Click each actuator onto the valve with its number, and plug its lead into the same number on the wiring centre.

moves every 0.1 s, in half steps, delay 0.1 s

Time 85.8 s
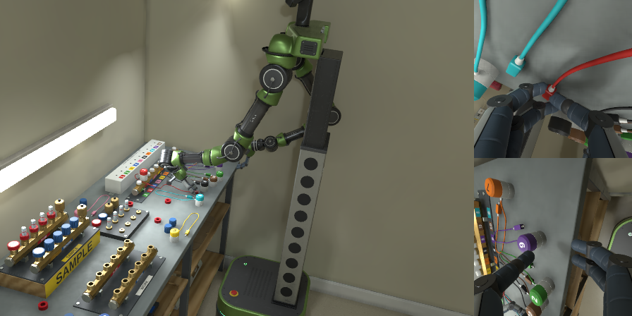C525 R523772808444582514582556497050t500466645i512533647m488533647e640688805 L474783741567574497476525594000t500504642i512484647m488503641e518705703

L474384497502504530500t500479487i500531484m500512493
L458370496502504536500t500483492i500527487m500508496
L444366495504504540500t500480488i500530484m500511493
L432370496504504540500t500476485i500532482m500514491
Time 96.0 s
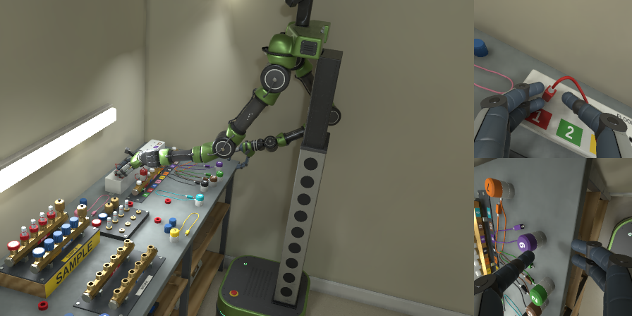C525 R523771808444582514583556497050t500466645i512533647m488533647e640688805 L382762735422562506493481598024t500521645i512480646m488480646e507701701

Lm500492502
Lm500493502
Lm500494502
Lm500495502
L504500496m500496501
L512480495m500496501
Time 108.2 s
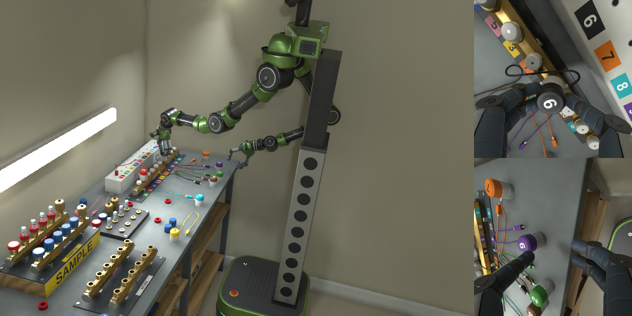C525 R523771808445582514583556497050t500466645i512533647m488533647e641688805 L427763799504600496442505581029t500522643i512476646m488476646e501687734

Lt500502499i500496499m500497499
Lt500504500i500495500m500495500
Lt500507501m500495500
Lt500507502i500497501
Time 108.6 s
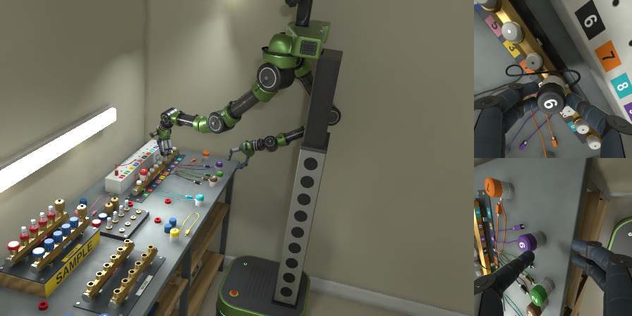C525 R523772808444582514583556497050t500466645i512533647m488533647e640688805 L427763799504600496442505581037t500526643i512472646m488472646e500686734

hold
Lt500502501
L500494498i500499500
R500498498492504502500 L500478498
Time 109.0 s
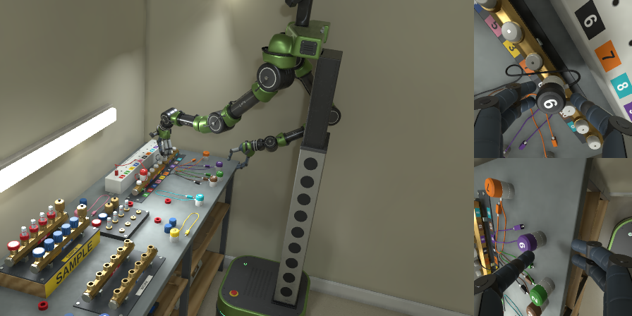C525 R523772808444582514582556497050t500466645i512533647m488533647e640688805 L427763799504600496442505581046t500532645i512469646m488469646e500686734

R500496496482510505500e503500474 L500458498
R498492494472516509500e502500460 L502444498
R494490492465520512500e499500452 L502442498
R490486493459522514500e497500450 L504458498
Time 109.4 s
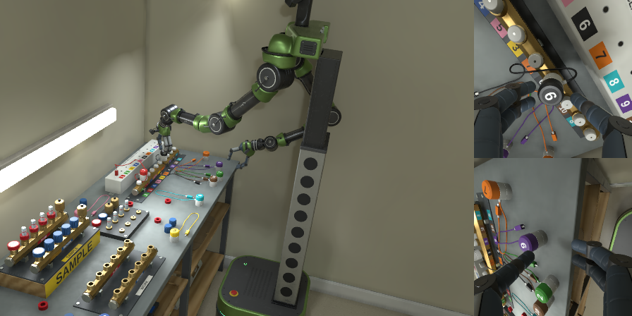C525 R523771808443582509581558487050t500466645i512533647m488533647e641688802 L427757799504600496442505581047t500532645i512469646m488469646e501687733

R485484491455524514500e494502456 L502476498
R481482491455524514500 L502490498
R478480491455524516500
R476478491455524516500
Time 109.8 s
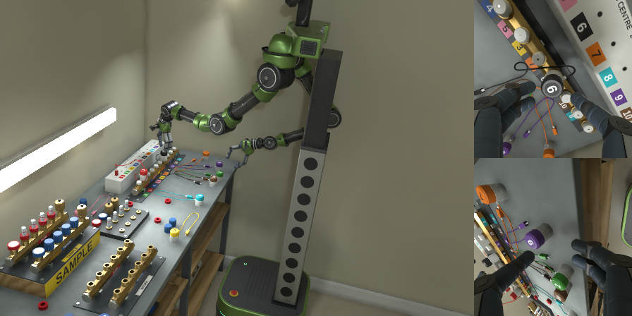C525 R520769806438578498573558464050t500466645i512533647m488533647e640688795 L427753799504600496442505581047t500532645i512469646m488469646e502688733

R474474491455524516500
R471472489453524517500
R470470492455524516500
R468468492455524516500
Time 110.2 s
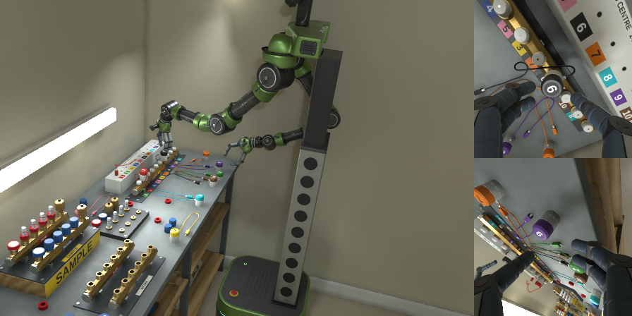C525 R516765805430570488562552441050t500466645i512533647m488533647e639689795 L427753799504600496442505581047t500532645i512469646m488469646e502688733

R466464494455522516500
R462460496455522516500
R462458498455524518500
R460456500455524518500
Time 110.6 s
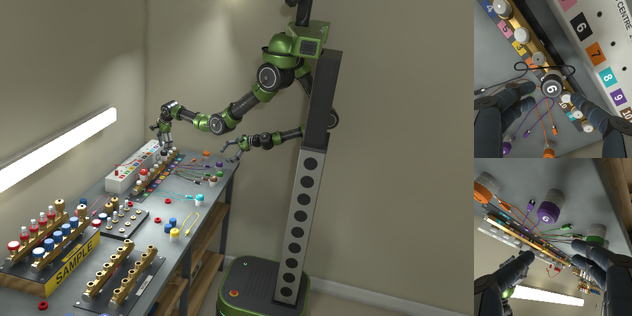C525 R510759804422560481550540423050t500466645i512533647m488533647e638690797 L427753799504600496442505581047t500532645i512469646m488469646e502688733

R460454502455524518500
R458452504455524518500
R458450506455524518500
R460452510455522518500
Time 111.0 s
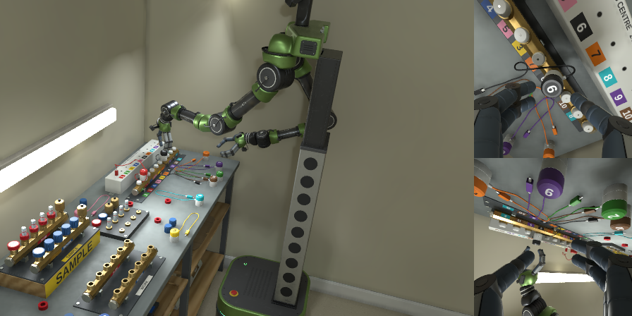C525 R503752805415547478536524410050t500466645i512533647m488533647e635692799 L427753799504600496442505581047t500532645i512469646m488469646e502688733

R465454514455522518500
R469456516455522518500
R473458517455524518500
R477460519455524520500
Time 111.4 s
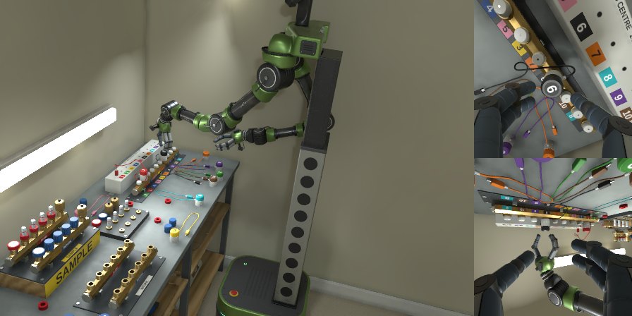C525 R497745807408533479523503403050t500466645i512533647m488533647e633694798 L427753799504600496442505581047t500532645i512469646m488469646e502688733

R479464521455524520500
R479464523457524520500
R481466525457524518500
R483466527457524518500
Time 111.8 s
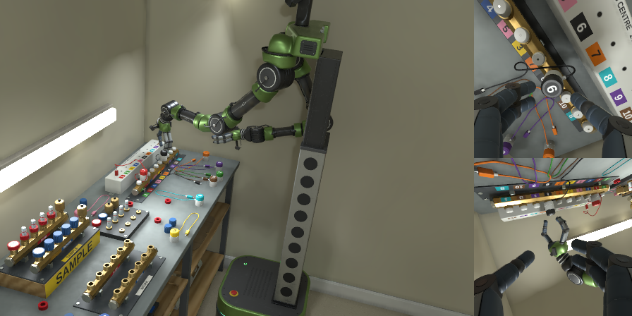C525 R493739811403519485512482402050t500466645i512533647m488533647e631695798 L427753799504600496442505581047t500532645i512469646m488469646e502688733

R485468529455524518500
R486470531455524520500
R488470531455526520500
R488472531457526520500
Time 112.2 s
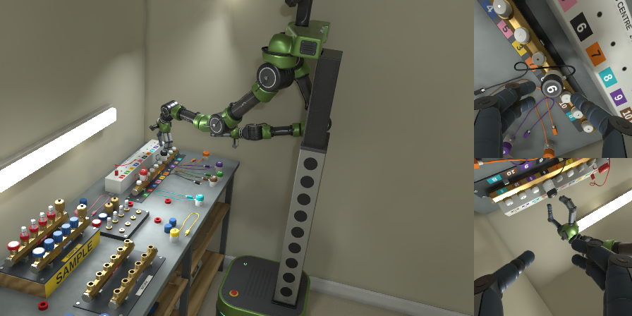C525 R491734816400507494502459409050t500466645i512533647m488533647e629696797 L427753799504600496442505581047t500532645i512469646m488469646e502688733

R490474531457526520500
R492476532457524520500
R496478534457524518500
R496480534457526518500
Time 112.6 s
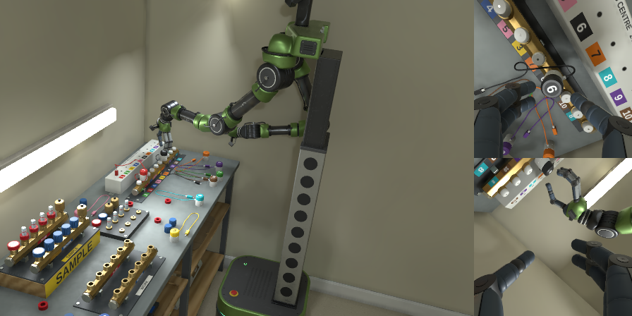C525 R489729821400496508496439421050t500466645i512533647m488533647e627698797 L427753799504600496442505581047t500532645i512469646m488469646e502688733

R498482534457526518500
R500486534457526520500
R502488534457526520500
R504490532457526518500
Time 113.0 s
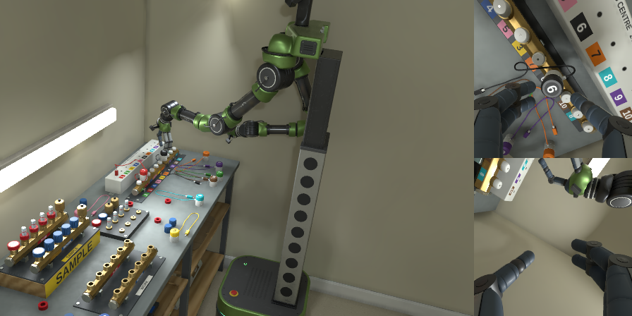C525 R488727827403490523494422438050t500466645i512533647m488533647e625699797 L427753799504600496442505581047t500532645i512469646m488469646e502688733

R504492532457526518500
R506496530457526518500
R506498530457528518500
R509500528457528518500
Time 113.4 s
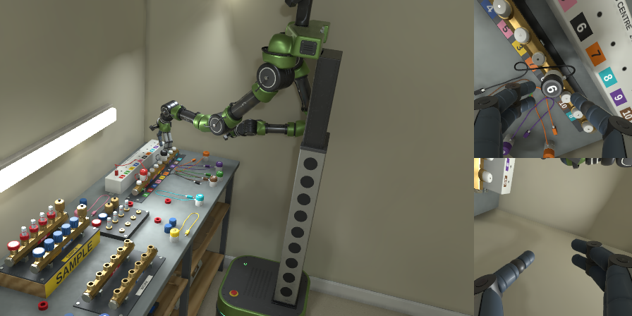C525 R489726833409488539495409458050t500466645i512533647m488533647e624700797 L427753799504600496442505581047t500532645i512469646m488469646e502688733

R509502526457528516500
R513506525457528516500
R515508523457528516500
R517510519457528516500
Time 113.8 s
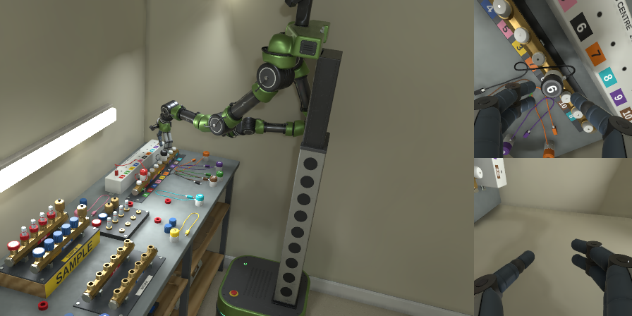C525 R490727837417491554499402481050t500466645i512533647m488533647e622701797 L427753799504600496442505581047t500532645i512469646m488469646e502688733

R517512517457528516500
R517514513457528516500
R519516513457528514500
R520520509457528514500
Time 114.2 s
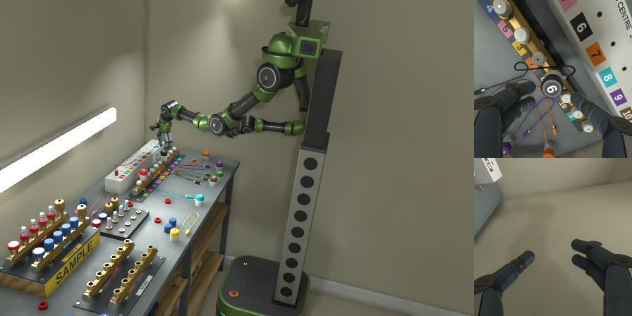C525 R493729841426498568506400504050t500466645i512533647m488533647e621701797 L427753799504600496442505581047t500532645i512469646m488469646e502688733

R522522507457528514500
R524524503457528514500
R524524499457528512500
R526526497457528512500
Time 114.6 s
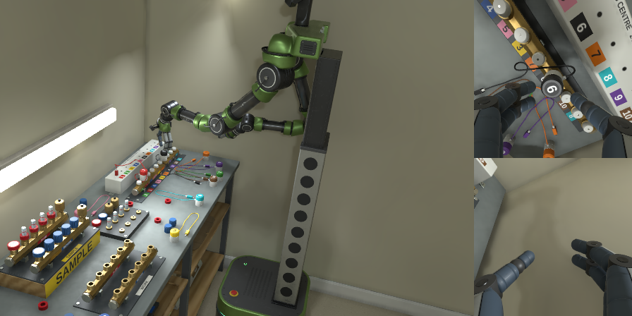C525 R496733842437510577516405525050t500466645i512533647m488533647e620701797 L427753799504600496442505581047t500532645i512469646m488469646e502688733

R526528493456528510500
R525530489456530510500
R525530485456530510500
R525532483456530508500
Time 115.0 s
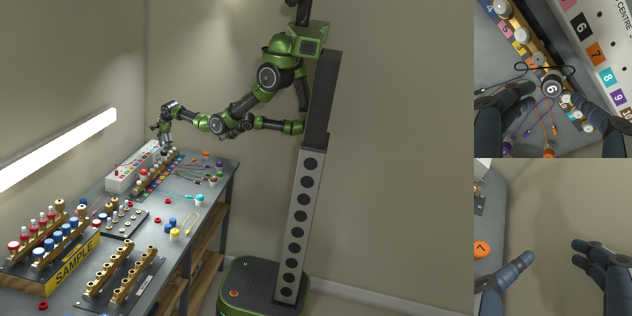C525 R500738842448526582526414544050t500466645i512533647m488533647e620702797 L427753799504600496442505581047t500532645i512469646m488469646e502688733

R525532479456528508500
R527532475456528506500
R526530471454528506500
R526530467454528506500
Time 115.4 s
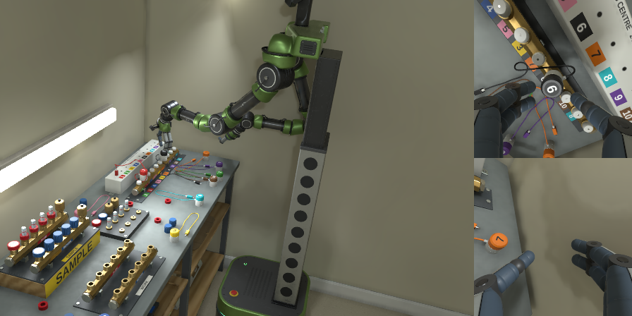C525 R504743839459543581538427557050t500466645i512533647m488533647e620702797 L427753799504600496442505581047t500532645i512469646m488469646e502688733

R524530461454528506500
R526530453454530504500
R525528443454528502500
R526526431454528502500
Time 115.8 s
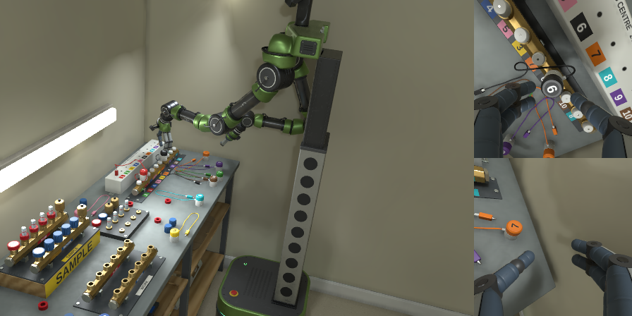C525 R508748833470561573549444567050t500466645i512533647m488533647e620702797 L427753799504600496442505581047t500532645i512469646m488469646e502688733

R526524421454528500500
R528522414454528500500
R526516417456526500500
R519510437466518500500
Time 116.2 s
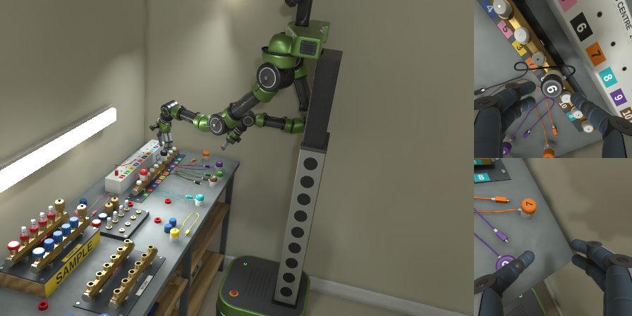C525 R513753821480577560560461570050t500466645i512533647m488533647e621701801 L427753799504600496442505581047t500532645i512469646m488469646e502688733

hold
R505502482
hold
hold
